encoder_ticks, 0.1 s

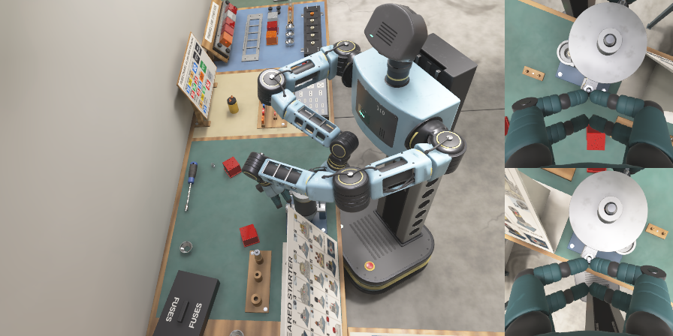R joints 95 6 -102 120 -107 87 32, 324 38 953, 31 -3 -95, -11 -99 0, 1, tips 19 -8 109, 19 9 110, -19 8 109, -19 -8 109. L joints 94 2 -106 64 -65 89 140, 451 -17 953, -31 5 -95, 16 99 0, 1, tips 19 8 109, 19 -9 109, -19 -7 109, -19 8 109. Torso joints 723. Base. Camera 696 677 2124, -14 -59 -80, -89 42 -16
3127,2119,890,3414,829,3039,2410,1,19,-8,109,19,9,110,-19,8,109,-19,-8,109,3122,2069,841,2779,1310,3061,3635,1,19,8,109,19,-9,109,-19,-7,109,-19,8,109,723,0,0,2048

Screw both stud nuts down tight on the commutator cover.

3139,2167,879,3461,805,2988,2265,0,19,-6,109,19,6,108,-19,5,108,-19,-5,108,3124,2103,841,2810,1324,3032,3738,0,19,5,107,19,-4,106,-19,-2,106,-19,3,106,723,0,0,2048
